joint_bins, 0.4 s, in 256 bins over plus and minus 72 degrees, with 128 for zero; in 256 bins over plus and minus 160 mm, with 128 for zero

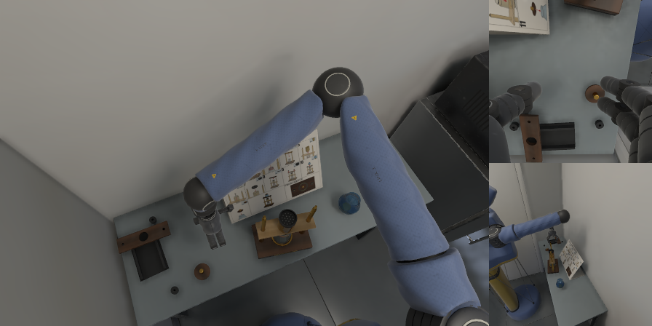R joints 104 17 -114 112 -67 6 18, 647 18 228, -1 -1 -100, -96 26 1, 75, tips 0 -50 177, 15 48 178, -15 48 178. Torso joints 876. Base. Camera 322 87 1342, 39 -25 -89, -56 -83 -1

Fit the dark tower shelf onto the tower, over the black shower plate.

121 115 127 105 130 129 118 127 128 128 128 128 128 128 128 128 128 128 128 128 128
